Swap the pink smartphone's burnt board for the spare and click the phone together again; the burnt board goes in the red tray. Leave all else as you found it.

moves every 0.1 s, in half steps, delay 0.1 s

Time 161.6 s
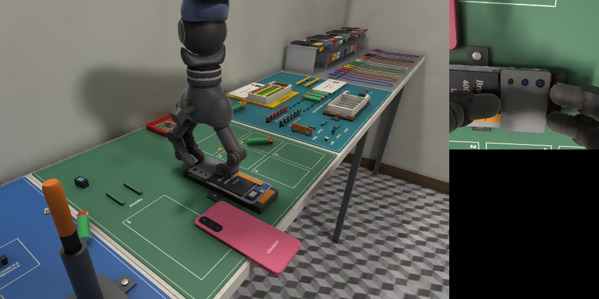C530 R491580378500600500422500563047t500465658i515535660m485535660e596464381

hold
Ri500499500
hold
Rt500498502
Rt500499502
hold
R500494497
R500488497t500497506i500504507m500504507
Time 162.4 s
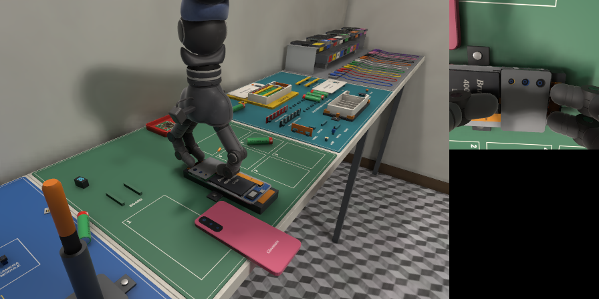C530 R491580378500600500423500563049t500463659i515535660m485535660e596464381

R502474494500496500500t500492514i500508516m500508516
R506464487500490500500t500485516i500512514m500511514
R515466470500476500500t500488511i500509509m500508509e516474487
R524476453500462500500t500494504i500509504m500508504e522472487
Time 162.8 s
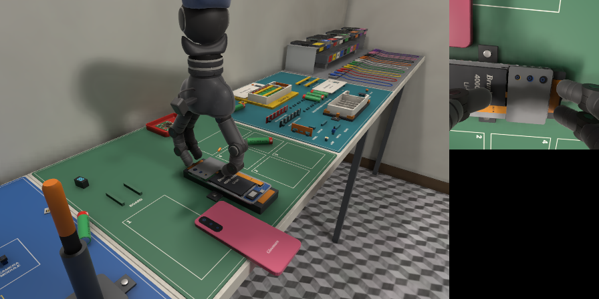C530 R493575376500600500419500559073t500451674i515546675m485546675e598462379

R536486436500446500500e527474489
R543494424500432500500i500503501e531476492
R548498415500424500500t500499499e529478490
R548498412498422499500e527478489
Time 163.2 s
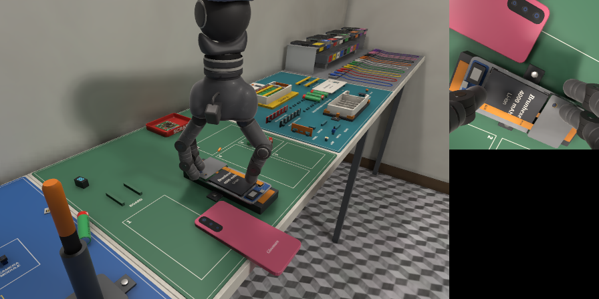C530 R501573362500600501402500520082t500448676i515552678m485552678e603455376

R549500411498422499500e526480488
R549498411498422499500e523480488
R549498411497422497500e520480488
R547498414497426497500e517482489
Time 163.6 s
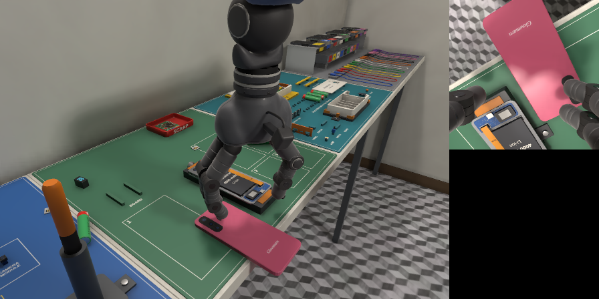C530 R511573344499600501407500463083t500446676i515552678m485552678e609449373

R540502424498434499500e513488490
R533504439498446499500e510492495
R522506458498464499500
R513508475498480499500
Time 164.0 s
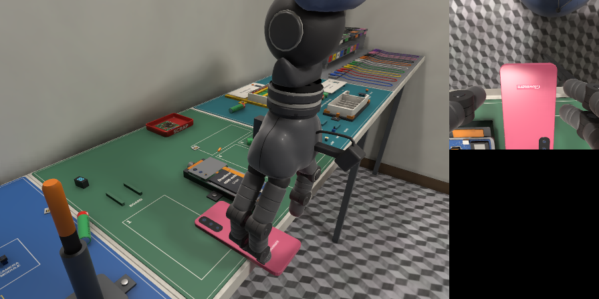C530 R519574329499600501433500426083t500446676i515552678m485552678e612445370

R506506487498490499500
hold
hold
hold
R497502497
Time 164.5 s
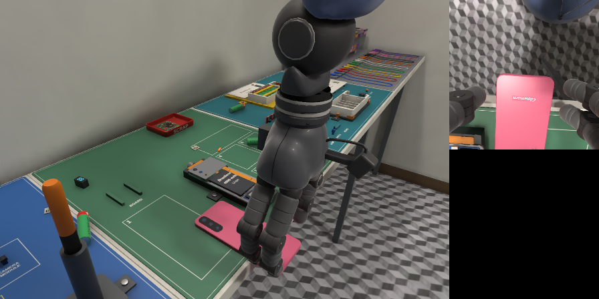C530 R521575327500600500438500422083t500446676i515552678m485552678e611445370

R497508497
R498516499500502500500
R498522499
R498526499500502500500
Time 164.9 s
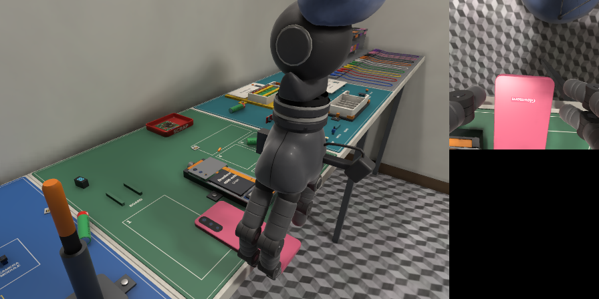C530 R520577327500600500437500422083t500446676i515552678m485552678e610447371

R497524497
R497518497
R498510499
R500504497
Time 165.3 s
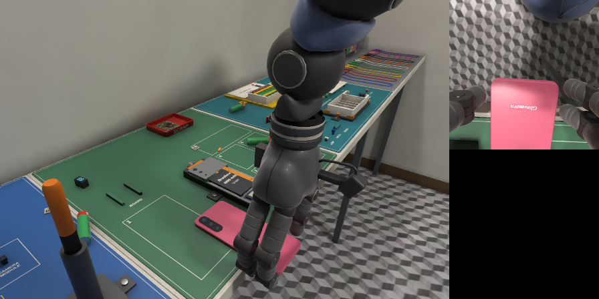C530 R520582327500600500437500423083t500446676i515552678m485552678e607450374

hold
hold
hold
Rt500505500i500495500m500495500
hold
